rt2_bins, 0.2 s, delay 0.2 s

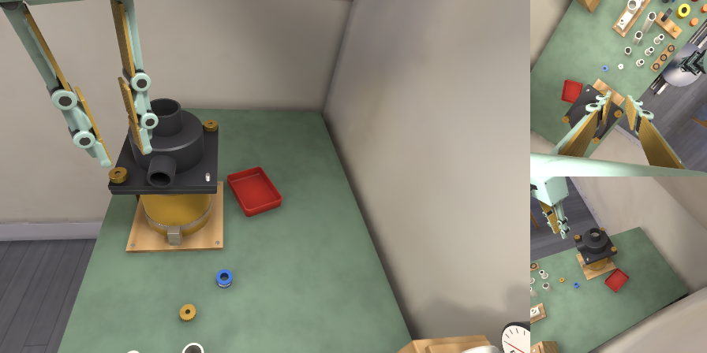R 558 -458 341, 1 -3 -100, -50 87 -3, 36. Camera 250 -584 581, 70 -14 -70, -10 -99 9

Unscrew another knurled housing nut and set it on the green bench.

0 147 142 109 128 125 73 203
